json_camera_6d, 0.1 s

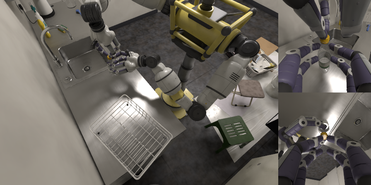R -211 -300 1090, 10 33 94, -89 -40 24, 11, tips 29 -16 235, 29 20 234, -29 20 234, -29 -20 234. L -208 -226 1162, -90 -3 44, 27 -82 50, 28, tips 29 26 233, 29 -27 234, -29 -36 234, -29 36 234. Camera 1024, 0 -52 -86
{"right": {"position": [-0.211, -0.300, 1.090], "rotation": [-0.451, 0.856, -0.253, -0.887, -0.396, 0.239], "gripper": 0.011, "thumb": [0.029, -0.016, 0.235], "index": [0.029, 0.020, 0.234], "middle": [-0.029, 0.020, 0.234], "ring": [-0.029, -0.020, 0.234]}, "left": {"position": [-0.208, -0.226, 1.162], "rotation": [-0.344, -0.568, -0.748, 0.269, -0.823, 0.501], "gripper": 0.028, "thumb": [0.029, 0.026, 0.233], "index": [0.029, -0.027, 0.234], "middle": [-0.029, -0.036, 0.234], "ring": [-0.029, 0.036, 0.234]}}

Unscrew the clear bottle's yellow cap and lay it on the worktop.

{"right": {"position": [-0.211, -0.300, 1.090], "rotation": [-0.451, 0.856, -0.253, -0.887, -0.396, 0.239], "gripper": 0.008, "thumb": [0.029, -0.018, 0.235], "index": [0.029, 0.016, 0.234], "middle": [-0.029, 0.016, 0.234], "ring": [-0.029, -0.016, 0.234]}, "left": {"position": [-0.208, -0.226, 1.162], "rotation": [-0.343, -0.567, -0.748, 0.269, -0.823, 0.501], "gripper": 0.013, "thumb": [0.029, 0.007, 0.225], "index": [0.029, 0.003, 0.221], "middle": [-0.029, -0.005, 0.223], "ring": [-0.029, 0.005, 0.223]}}
